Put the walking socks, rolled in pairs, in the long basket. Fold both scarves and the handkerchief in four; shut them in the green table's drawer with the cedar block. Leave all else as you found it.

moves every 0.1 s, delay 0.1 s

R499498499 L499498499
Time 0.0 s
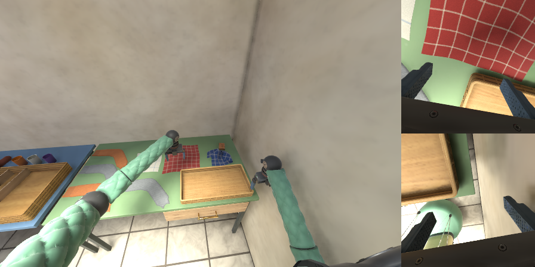C538 R593693366500600500598500518110e606682248 L454693421500600500598500518110e389642312 E490537

L499498499 E509501
E533503
E566506
E599508
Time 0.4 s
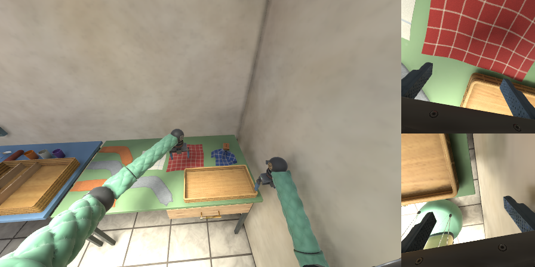C538 R608693355500600500600500507110e607682236 L475692425500600500600500507110e399642324 E496538

E624510
E636511
E634511
E617510
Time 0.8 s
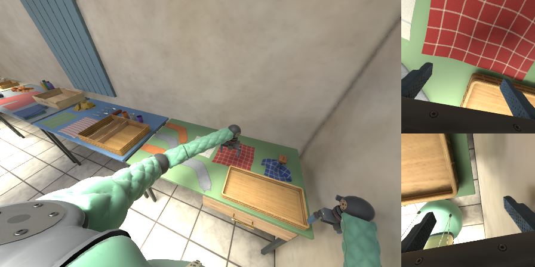C541 R657692281500600500589500454110e595681180 L580691410500600500589500454110e462641364 E528540

E587508
hold
hold
hold
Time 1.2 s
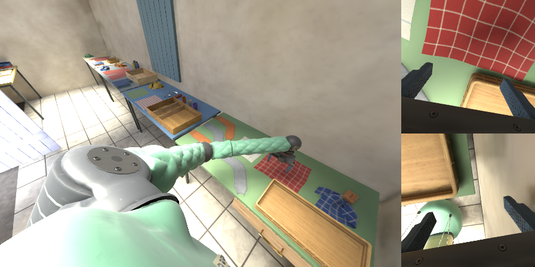C542 R665692234500600500571500430110e576681155 L629691379500600500572500430110e503641369 E544542

hold
hold
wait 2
B500501500
B502505500
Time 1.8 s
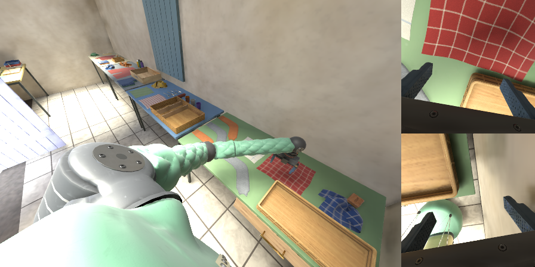C542 R665692232500600500571500430110e575681154 L630691378500600500571500430110e504641369 E545542

B504512500
B507519500
B510527500
B513534500
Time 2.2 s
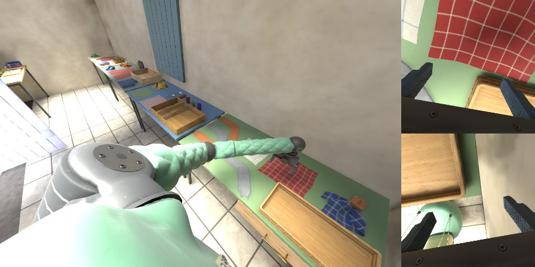C542 R664692234500600500571500430110e575681156 L629691379500600500571500430110e503641371 E545542

B515542500
B516547500
B519552500
B521557500
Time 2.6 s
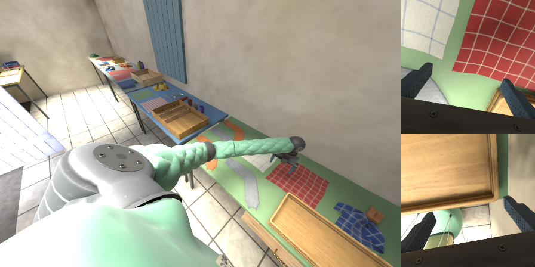C542 R664692233500600500571500430110e575681155 L630691379500600500571500430110e503641370 E545542

B522561500
B523564500
B524565500
B524568500
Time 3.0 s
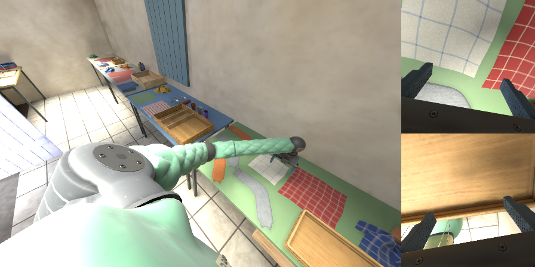C542 R665692233500600500571500430110e575681155 L630691378500600500571500430110e503641369 E545542

B524568500
B525568500
B524565500
B523563500
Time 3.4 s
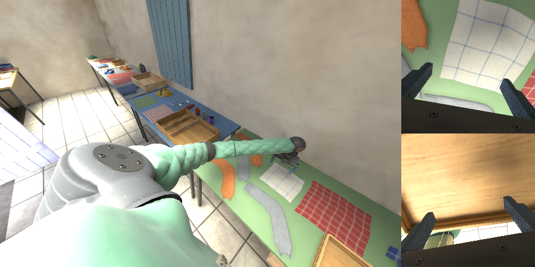C542 R665692232500600500571500430110e576681154 L630691378500600500571500430110e504641369 E545542

B521560500
B520557500
B518550500
B516545500
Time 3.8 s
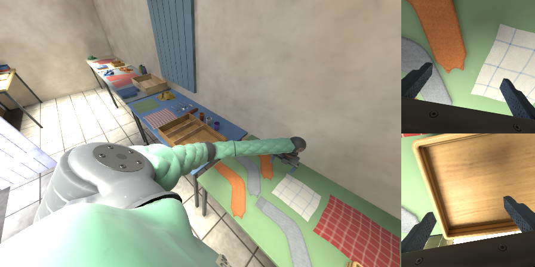C542 R665691231500600500571500430110e576681153 L630691377500600500571500430110e504641368 E545542

B515541500
B512534500
B510526500
B507518500
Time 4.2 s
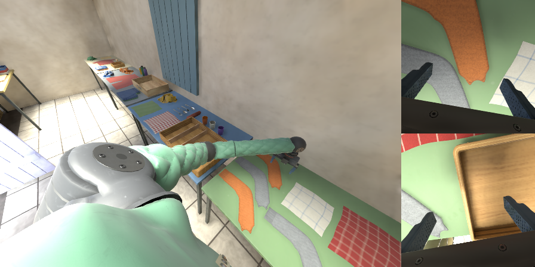C542 R665691231500600500571500430110e576681153 L630691377500600500571500430110e504641368 E545542

B504511500
hold
hold
hold
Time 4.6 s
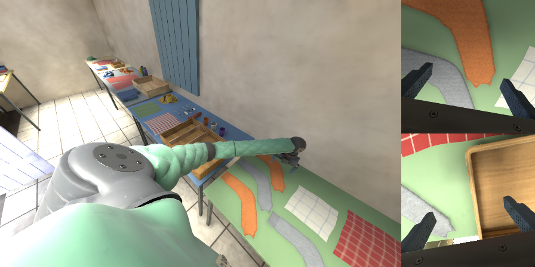C542 R665692231500600500571500430110e576681153 L630691377500600500571500429110e504641368 E545542

hold
hold
hold
hold
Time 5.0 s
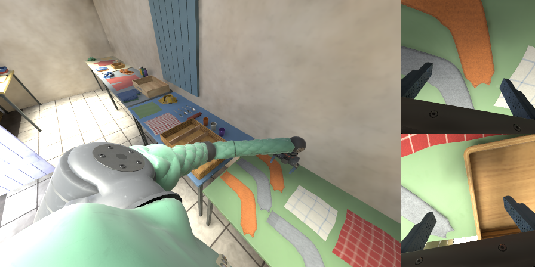C542 R665692233500600500571500430110e575681155 L630691378500600500571500430110e504641369 E545542

hold
hold
E496501
E477505
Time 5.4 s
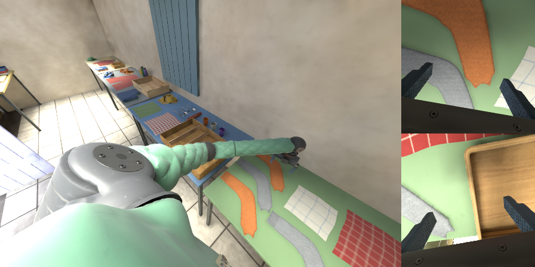C542 R665692233500600500571500430110e576681154 L630691378500600500571500430110e503641369 E545542

E446512
E412519
E386525
E375528
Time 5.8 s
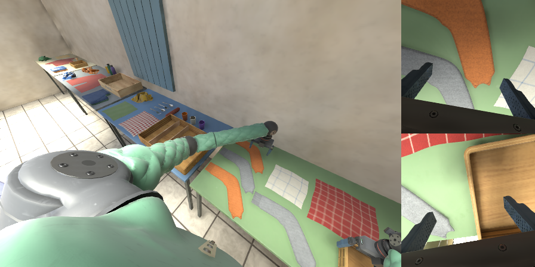C546 R657690283500600500589500454110e595680181 L579690411500600500589500454110e461639364 E527546

E382526
E406521
E441513
hold
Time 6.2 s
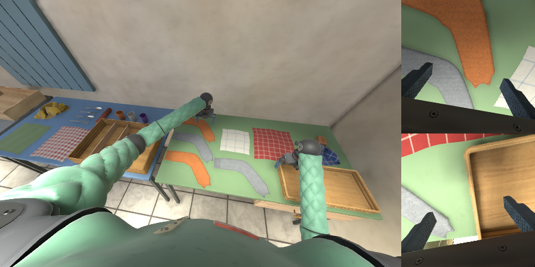C552 R620689346500600500600500496110e607678228 L496688429500600500600500496110e409638337 E502552

hold
hold
hold
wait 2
R493498500500501500500e507497506 L496499498
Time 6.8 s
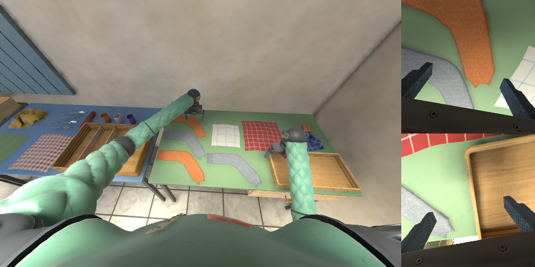C552 R616689350500600500600500500110e608678232 L488688429500600500600500500110e405637333 E500552

R486499502500503500496e515494506 L493499497500500500496
R479499504500505500500e519492507 L489500497
R473499505500507500492e520492509 L487500496500500500492
R467500506500508500500e518492512 L485500495
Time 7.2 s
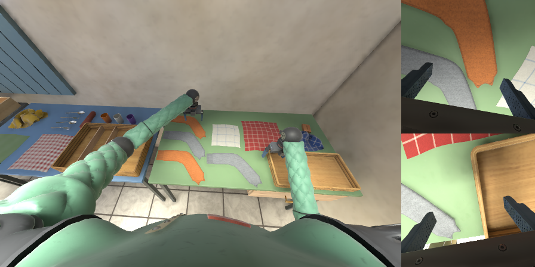C552 R609689352500600500600500494102e615675233 L485688428500600500600500500102e402638332 E500552

R464500506500508500497e516493515 L483501494500500500497
R463500506501509500500e515494518 L482501494
R462500507501509501496e513494520 L483501494500501500496
R464500507500509501500e512493523 L483501495
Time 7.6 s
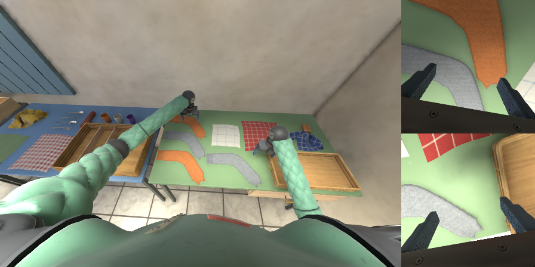C552 R594690355501600500598499482095e622672238 L479689426500600500600500500095e396638329 E500552

R463500506500509500496e510493525 L483500495500500500496
R463500507500509500500e509493527 L483501495500500499500
R463500507500508501497e508493528 L483501495500500499497
R463500507500509501500e507493530 L483501494
